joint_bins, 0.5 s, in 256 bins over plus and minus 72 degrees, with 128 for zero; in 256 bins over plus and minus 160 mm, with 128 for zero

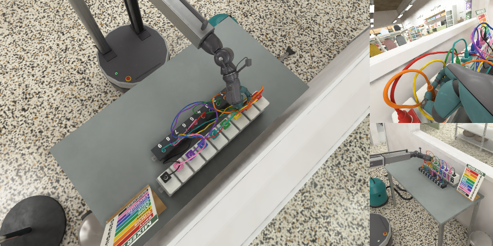R joints -9 80 303 -41 -27 114, 1012 111 156, 67 43 -60, 53 -85 -1, 0, tips 23 35 105, 19 57 102, 7 33 70, -8 29 64, -17 31 56. Torso joints 662. Base. Camera 1078 -308 948, -20 18 -96, 61 79 2

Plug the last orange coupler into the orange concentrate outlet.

128 129 124 129 127 127 11 125 110 138 124 147 139 128 129 138 127 129 140 126 129 138 128 128 128 128
